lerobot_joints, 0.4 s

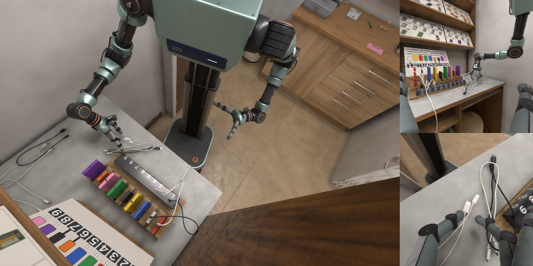R joints -1 26 90 52 -97 -36, 372 -286 920, -15 45 -88, 81 57 15, 59, tips 0 -13 146, 12 103 129, -12 23 147. L joints -54 22 96 147 -76 -60, 165 169 1046, 56 -80 20, -81 -58 -5, 126, tips 0 96 132, 12 -103 128, -12 -103 128. Torso joints 905. Base. Camera 667 132 1848, -44 -3 -90, -32 94 12
{"right_j1.pos": -1.5, "right_j2.pos": 25.5, "right_j3.pos": 89.5, "right_j4.pos": 52.2, "right_j5.pos": -97.0, "right_j6.pos": -36.4, "right_grip.pos": 47, "right_thumb_x.pos": 0.0, "right_thumb_y.pos": -12.7, "right_thumb_z.pos": 145.9, "right_index_x.pos": 11.5, "right_index_y.pos": 103.3, "right_index_z.pos": 128.6, "right_middle_x.pos": -11.5, "right_middle_y.pos": 23.2, "right_middle_z.pos": 146.8, "left_j1.pos": -54.1, "left_j2.pos": 22.1, "left_j3.pos": 95.5, "left_j4.pos": 146.8, "left_j5.pos": -75.8, "left_j6.pos": -60.4, "left_grip.pos": 100, "left_thumb_x.pos": 0.0, "left_thumb_y.pos": 96.1, "left_thumb_z.pos": 132.4, "left_index_x.pos": 11.5, "left_index_y.pos": -103.3, "left_index_z.pos": 128.0, "left_middle_x.pos": -11.5, "left_middle_y.pos": -103.3, "left_middle_z.pos": 128.0, "t1.pos": 905.3, "forward.pos": 0.0, "left.pos": 0.0, "turn_left.pos": 0.0}

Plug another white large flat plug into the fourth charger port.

{"right_j1.pos": -1.7, "right_j2.pos": 24.9, "right_j3.pos": 88.9, "right_j4.pos": 50.7, "right_j5.pos": -96.3, "right_j6.pos": -36.7, "right_grip.pos": 47, "right_thumb_x.pos": 0.0, "right_thumb_y.pos": -12.6, "right_thumb_z.pos": 145.8, "right_index_x.pos": 11.5, "right_index_y.pos": 103.0, "right_index_z.pos": 128.9, "right_middle_x.pos": -11.5, "right_middle_y.pos": 23.5, "right_middle_z.pos": 147.0, "left_j1.pos": -54.0, "left_j2.pos": 22.0, "left_j3.pos": 95.5, "left_j4.pos": 146.8, "left_j5.pos": -75.8, "left_j6.pos": -60.4, "left_grip.pos": 100, "left_thumb_x.pos": 0.0, "left_thumb_y.pos": 96.0, "left_thumb_z.pos": 132.5, "left_index_x.pos": 11.5, "left_index_y.pos": -103.4, "left_index_z.pos": 127.9, "left_middle_x.pos": -11.5, "left_middle_y.pos": -103.4, "left_middle_z.pos": 127.9, "t1.pos": 905.3, "forward.pos": 0.0, "left.pos": 0.0, "turn_left.pos": 0.0}
